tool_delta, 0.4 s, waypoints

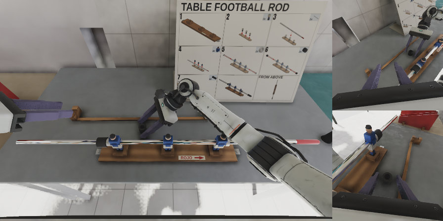R -100 528 319, -68 71 -18, -26 0 97, 64. L -332 363 287, 40 71 58, 82 0 -57, 48. Base. Head 0 52. Camera 1350, 0 79 62, 100 0 0

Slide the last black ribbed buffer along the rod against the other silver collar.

R500500501500500500460 B500500500 E500500
